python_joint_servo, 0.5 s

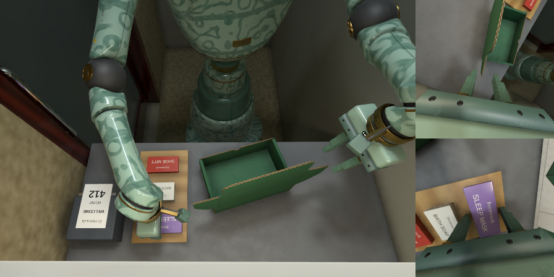R joints 54 31 -45 52 78 -97 -37, 573 -367 882, 8 -3 -100, 97 -24 8, 67. L joints 71 -2 -29 52 98 -139 -4, 584 51 1090, -4 -27 -96, -100 -1 5, 35. Torso joints 415. Base. Camera 708 -246 1597, -43 9 -90, 26 96 -2
right.servo_j([0.941, 0.540, -0.780, 0.913, 1.360, -1.692, -0.647])
right.gripper.move(0.067)
left.servo_j([1.238, -0.034, -0.512, 0.913, 1.703, -2.420, -0.069])
left.gripper.move(0.035)
torso.move(0.415)
base.move(0.000, 0.000, 0.000)

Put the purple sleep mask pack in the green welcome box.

right.servo_j([0.940, 0.536, -0.781, 0.904, 1.354, -1.682, -0.655])
right.gripper.move(0.064)
